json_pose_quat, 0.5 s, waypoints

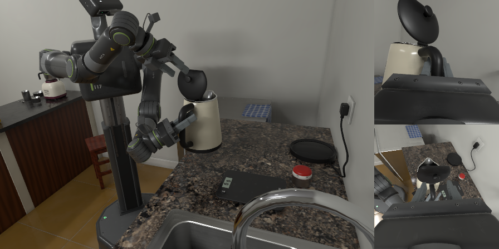R 631 160 419, -19 73 -66, 87 44 24, 52. L 649 189 265, 13 89 45, 99 -14 1, 23. Camera 1371 -111 580, -85 33 -40, 39 92 -6
{"right": {"position": [0.631, 0.160, 0.419], "rotation": [0.282, -0.435, -0.800, -0.303], "gripper": 0.052}, "left": {"position": [0.649, 0.189, 0.265], "rotation": [0.555, -0.396, -0.346, -0.645], "gripper": 0.023}}

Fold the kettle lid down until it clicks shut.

{"right": {"position": [0.624, 0.174, 0.406], "rotation": [0.282, -0.435, -0.800, -0.304], "gripper": 0.036}, "left": {"position": [0.649, 0.189, 0.269], "rotation": [0.562, -0.396, -0.335, -0.644], "gripper": 0.000}}
